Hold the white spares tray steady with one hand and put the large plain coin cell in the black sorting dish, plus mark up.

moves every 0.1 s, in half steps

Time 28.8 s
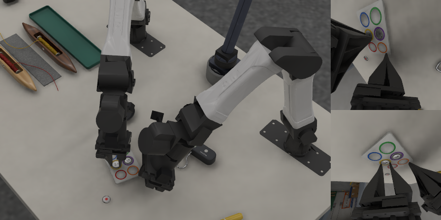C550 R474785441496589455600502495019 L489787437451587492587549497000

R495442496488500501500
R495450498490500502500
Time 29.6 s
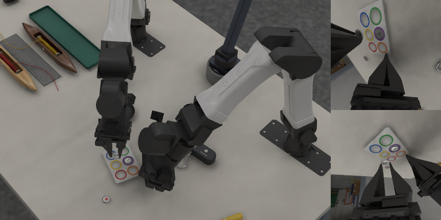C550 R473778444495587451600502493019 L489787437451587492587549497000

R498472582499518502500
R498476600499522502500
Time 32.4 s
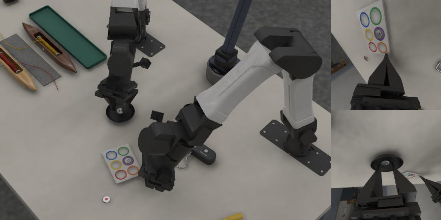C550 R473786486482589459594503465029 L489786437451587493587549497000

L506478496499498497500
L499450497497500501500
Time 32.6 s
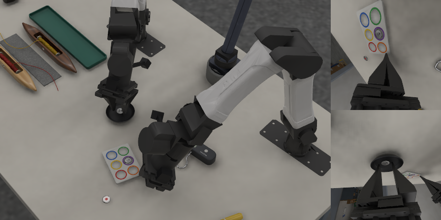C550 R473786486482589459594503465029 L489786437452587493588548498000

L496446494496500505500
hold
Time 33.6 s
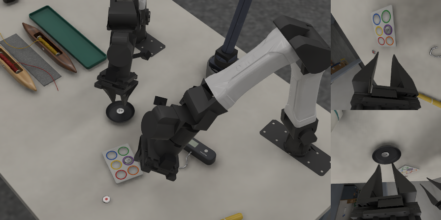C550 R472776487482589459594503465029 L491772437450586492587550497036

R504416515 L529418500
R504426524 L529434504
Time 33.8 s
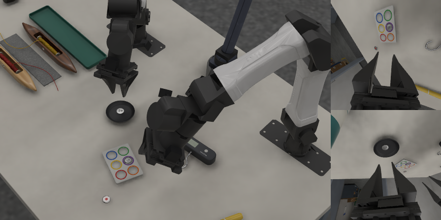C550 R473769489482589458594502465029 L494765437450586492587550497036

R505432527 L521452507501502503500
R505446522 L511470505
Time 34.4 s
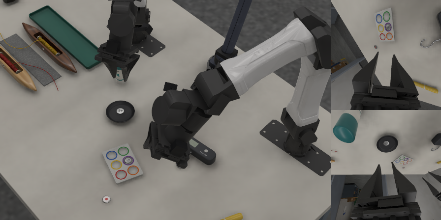C550 R473761493482589458594502465029 L496763438451587493587549497036

hold
hold
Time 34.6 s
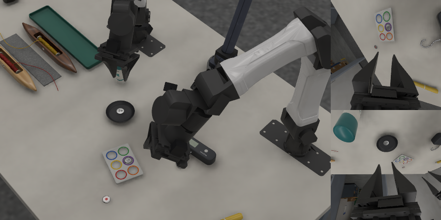C550 R473761493482589458594502465029 L496763438451587493587549497036

hold
hold
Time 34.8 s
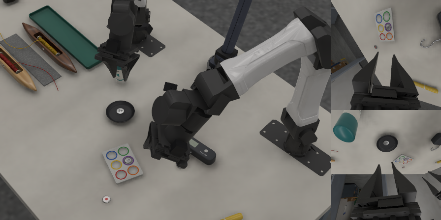C550 R473761493482589458594502465029 L496763438451587493587549497036

hold
hold
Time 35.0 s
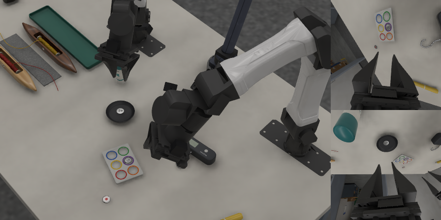C550 R473761493482589458594502465029 L496763438451587493587549497036

hold
hold
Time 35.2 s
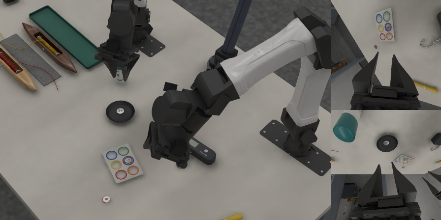C550 R473761493482589458594502465029 L496763438451587493587549497036

done
